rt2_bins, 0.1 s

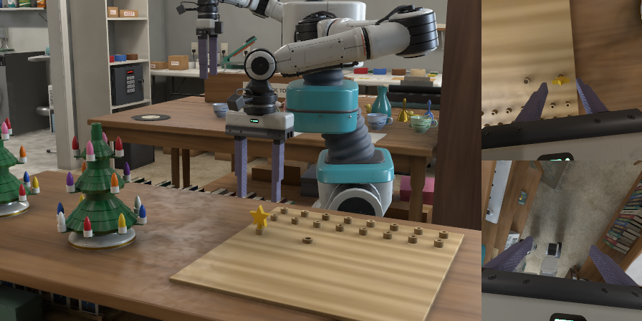R 404 -176 1032, 0 0 -100, 0 -100 0, 128. L 143 539 856, 1 0 -100, 96 -28 0, 64. Base. Camera -23 1732 1203, 16 -96 -23, -99 -17 0

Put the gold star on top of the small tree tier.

0 128 128 128 128 128 128 0 128 128 128 128 128 128 128 128 128 128
